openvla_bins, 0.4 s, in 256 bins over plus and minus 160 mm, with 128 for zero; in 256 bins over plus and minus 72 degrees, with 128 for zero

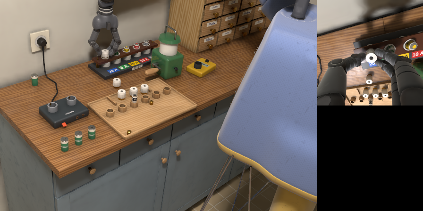R -238 -242 1819, -10 82 57, 91 -16 39, 22, tips 0 -22 176, 15 22 178, -15 24 178. Camera 1817, 9 -82 -57

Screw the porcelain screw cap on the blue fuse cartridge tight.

129 127 129 120 192 172 13 128 128 128 128 128 128 128 128 128
